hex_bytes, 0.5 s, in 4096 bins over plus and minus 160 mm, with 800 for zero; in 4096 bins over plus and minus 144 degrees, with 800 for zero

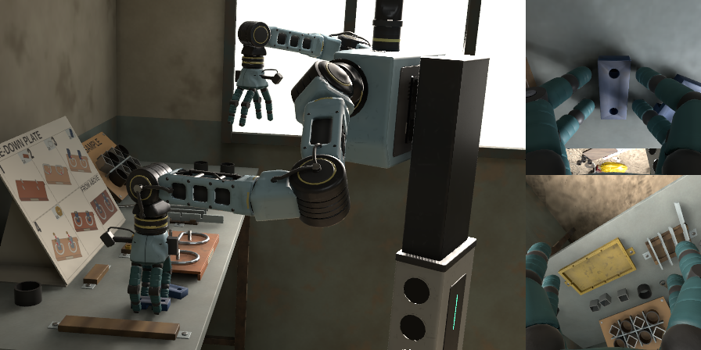R -19 288 1794, 0 100 0, -56 0 -83, 112, tips 19 -66 131, 19 66 131, -19 66 131, -19 -66 131. L -183 530 1152, 0 100 0, 9 0 100, 40, tips 19 28 131, 19 -28 131, -19 -28 131, -19 28 131. Base. Camera 546, 1 24 97, 100 -4 0

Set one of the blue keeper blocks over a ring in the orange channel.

800800800800800800000800800800800800800800800800800800800800800800800800800D018007847FE8008947FB8008727FF80078F7FF800800800
